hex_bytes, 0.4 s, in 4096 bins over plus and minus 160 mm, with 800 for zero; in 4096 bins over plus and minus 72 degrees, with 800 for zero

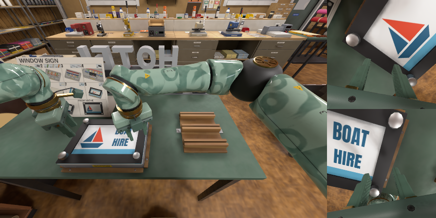R -95 349 226, 0 100 0, 88 0 47, 42. L -355 349 250, -1 100 1, 41 1 -91, 42. Base. Head 0 44. Camera 451, 0 70 72, 100 0 0

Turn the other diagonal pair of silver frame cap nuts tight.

94D8D97FB7F57F72699E773A9877FF80680025A9E1800800800800800
